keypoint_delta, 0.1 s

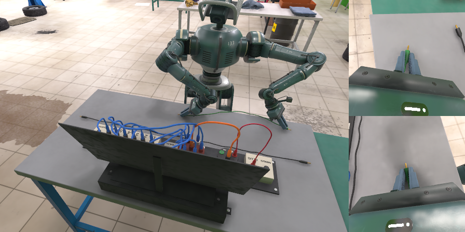R 54 759 911, -69 70 16, 21 -1 98, 12. L 606 754 803, 55 71 -43, -61 -1 -79, 11. Base. Camera 779, 0 65 76, 100 -1 0

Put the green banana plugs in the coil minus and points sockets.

R495471494513508518511509495 L494472492508507522492507505 B500500500
